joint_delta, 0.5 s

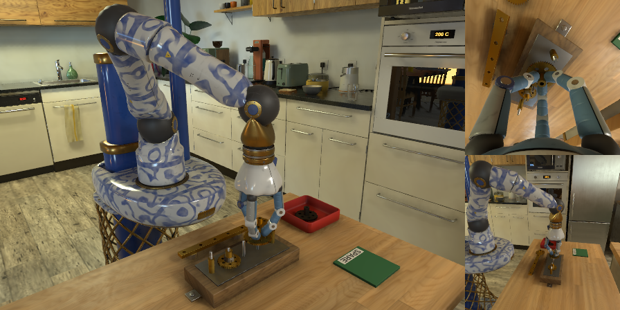R joints 50 40 62 106 -40 60 32, 501 -31 929, 0 0 -100, 100 -5 0, 9, tips 0 -14 146, 11 6 146, -10 5 147. Torso joints 509. Base. Camera 932 -462 1288, -72 62 -31, 65 76 -2

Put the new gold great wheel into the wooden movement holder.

R491509486506489484508491t500506497i491497496m509496496 B500500500
